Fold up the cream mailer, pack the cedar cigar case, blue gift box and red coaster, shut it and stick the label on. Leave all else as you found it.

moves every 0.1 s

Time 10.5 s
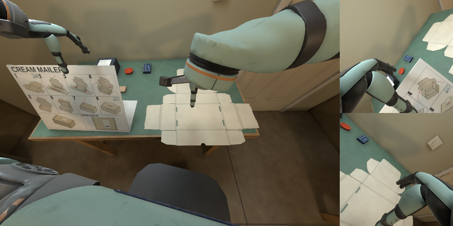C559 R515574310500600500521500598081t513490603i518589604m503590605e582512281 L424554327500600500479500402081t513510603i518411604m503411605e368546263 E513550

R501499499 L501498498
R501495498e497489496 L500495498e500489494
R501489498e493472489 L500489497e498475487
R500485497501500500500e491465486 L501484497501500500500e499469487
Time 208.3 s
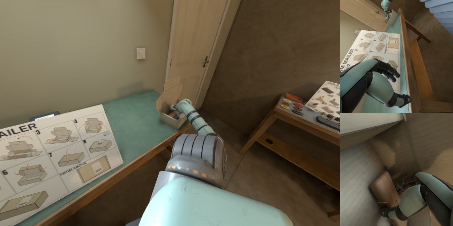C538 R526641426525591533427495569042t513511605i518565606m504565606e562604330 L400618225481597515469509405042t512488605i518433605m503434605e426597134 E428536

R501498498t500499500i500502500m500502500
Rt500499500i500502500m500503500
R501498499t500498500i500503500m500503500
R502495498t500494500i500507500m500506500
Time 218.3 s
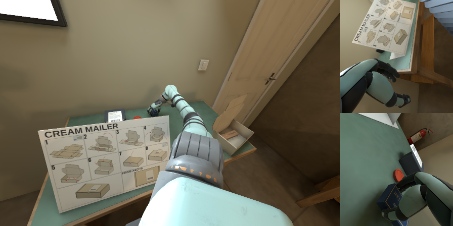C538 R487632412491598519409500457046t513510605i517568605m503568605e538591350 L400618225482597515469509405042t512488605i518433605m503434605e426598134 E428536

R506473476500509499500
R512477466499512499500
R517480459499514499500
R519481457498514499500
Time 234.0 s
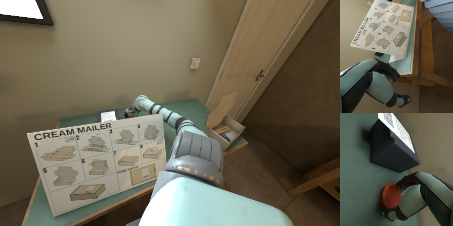C538 R448643401505598517405499532051t513510605i518574605m503572605e530599348 L400618225481597515469509405042t512488604i518433605m503434605e426598134 E428536

hold
hold
R501493499
R501486499
R503477503
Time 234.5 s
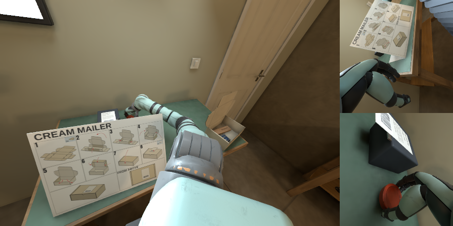C538 R448640401505598517405499532051t513510605i517574605m503572605e530598349 L400618225482597515469509405042t512488605i518433605m503434605e426598134 E428536

R508471506
R517470505
R526472502500501500500
R535478492499501500500e532490496
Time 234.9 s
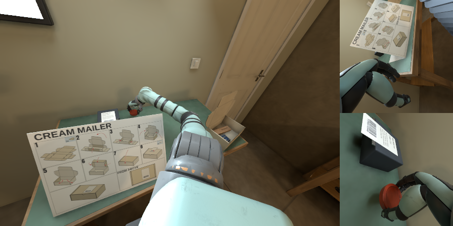C538 R455628404505598517405499533051t513510605i517574605m503572605e537591351 L400618225482597515469509405042t512488604i518433605m503434605e427598134 E428536

R541483481498501501500e542493489
R545485475e546493485
R546486473498502500500e545494481
R546486473498502500500e543495477
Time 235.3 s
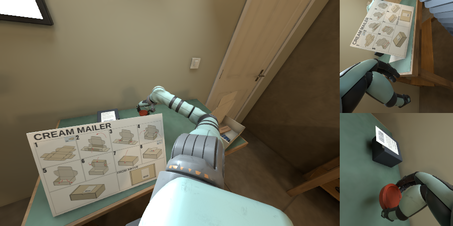C538 R474622394504599515406499534051t513510605i517574605m503572605e557588344 L400618225482597515469509405042t512488605i518433605m503434605e426598134 E428536

R546486473498501500500e541495474
R545487474497501500500e538495472
R543487475497502500500
R534490480
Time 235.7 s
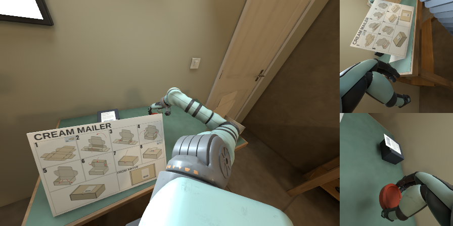C538 R491617384503599513407498536051t513510605i517574605m503572605e574586332 L399618226482597515469509405042t512488605i518433605m503434605e426598134 E428536

R523493486
R512496493499500500500t501528494i500482499m501490499
hold
hold
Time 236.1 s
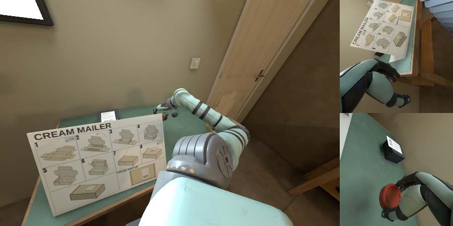C538 R499615380503599511407499537051t512510605i518574605m503572605e579585327 L399618226482597515469509405042t512488605i518433605m503434605e426598135 E428536

hold
B500500499
B497503493
B490508481
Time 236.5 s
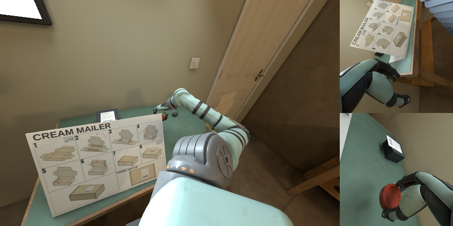C538 R500615379504599511407499537051t512510605i518574606m504572605e579585326 L400618225482597515469508405042t512488605i518433605m503434605e426598134 E428536

B483514467
B478519455
B473523445
B469527436
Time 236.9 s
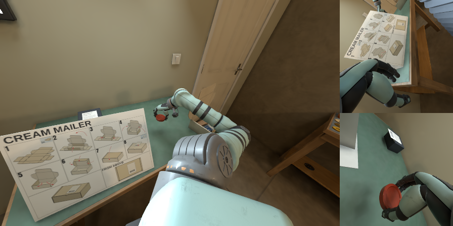C538 R500615379503599511407499537051t512510605i518574606m504572605e579585326 L400618225481597515469508405042t512488605i518433605m503434605e426598133 E428536

B467530430
B465531428
B465531429
Rt503528493m500489498 B467530431
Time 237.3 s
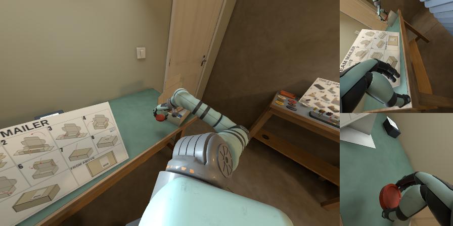C538 R499615379503599511407499537051t512510605i518574606m504572605e578585327 L399618225481597515469509405042t512488605i518433605m503434605e426598134 E428536

B470527437
B473523445
B478519455
B485514468
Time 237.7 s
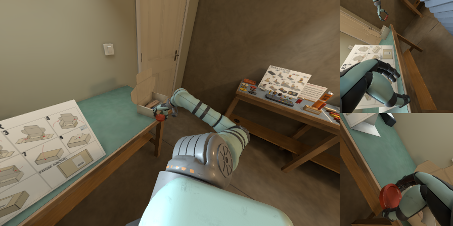C538 R499615380503599511407499537051t512510604i518574606m503572605e580585326 L399618226481597515469509405042t512488605i518433605m503434605e425598135 E428536

B491508482
B497501494
B500495500
B500490501
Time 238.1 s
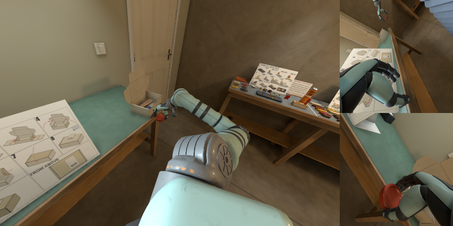C538 R499614380503599512407499537051t512510604i518574606m503572605e579585328 L399618226482597515469509405042t512488604i518433605m503434605e426598135 E428536

B499484501
B499478501
Rt504528493i498482498 B499473500
B499468500
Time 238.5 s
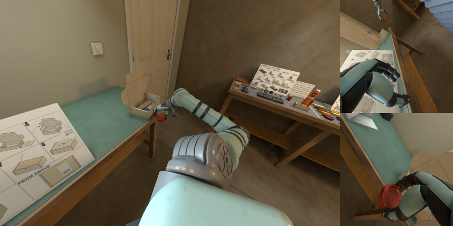C538 R499614380503599511407499537051t512510604i518574605m503572605e579585328 L399618226481597515469509405042t512488604i518433605m503434605e426598135 E428536

B499462501
B498457501
B498453501
B498448501
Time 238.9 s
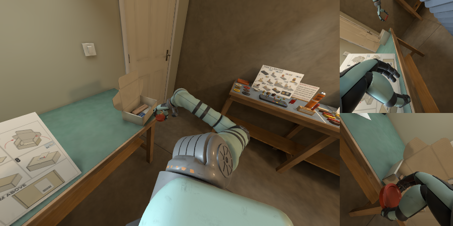C538 R500615380504599511407499537050t514510604i517574605m503572605e580585330 L400618226482597515469509405042t512488605i518433605m503434605e427598137 E428536

R502499500t501528494 B497444500
B497441500
B497438501
B497435501
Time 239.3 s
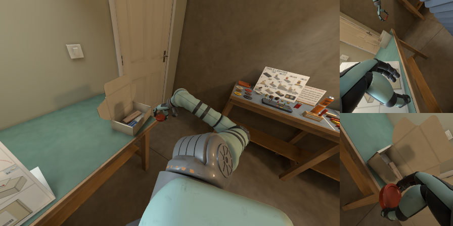C538 R500615380503599511407499537051t514510604i517574605m503572605e579585327 L399618226482597515469509405042t512488605i518433605m503434605e426598135 E428536

B497433501
Rt500528494i500482499 B497431501
B497429501
B497428501
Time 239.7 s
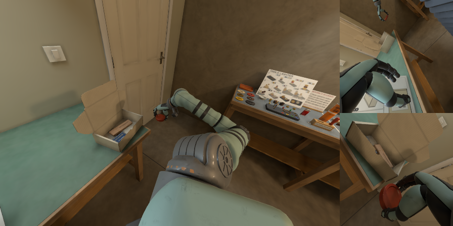C538 R500615380503599511407499537051t513510604i517574605m503572605e579585327 L399618226482597515469509405042t512488605i518433605m503434605e426598135 E428536

B497428501
B497428501
B497429501
B496430500
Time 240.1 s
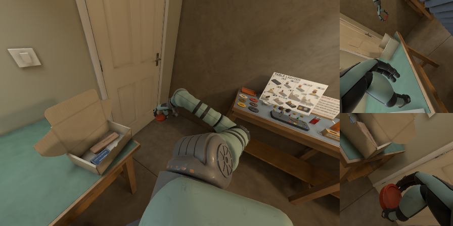C538 R500615380503599511407499537051t512510604i517574605m503572605e579585327 L399618226481597515469508405042t512488605i518433605m503434605e426598134 E428536

B496431500
B497433501
B498436501
B497438501
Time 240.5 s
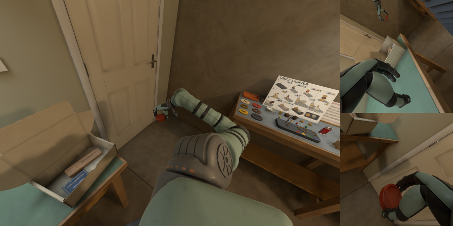C538 R499615379503599511407499537051t512510604i517574605m503572605e578585326 L399618225481597515469508405042t512488605i518433605m503434605e425598134 E428536

B497441501
B498445501
B498450500
B498454500
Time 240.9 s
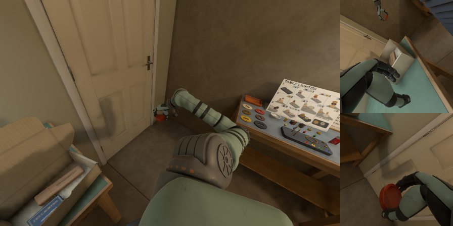C538 R499615379503599511407499537051t512510604i517574605m503572605e578585326 L399618225481597515469508405042t512488605i518433605m503434605e426598133 E428536

B498458501
B498463501
B499468500
B499473500
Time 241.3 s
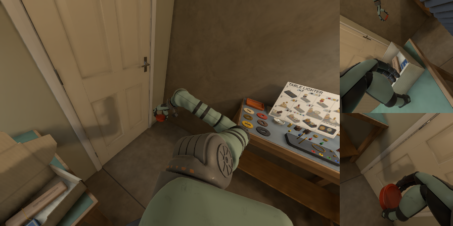C538 R499615379503599511407499537051t512510604i517574605m503572605e578585326 L399618225481597515469508405042t512488604i518433605m503434605e426598134 E428536

B499479500
B499485500
B499491500
hold
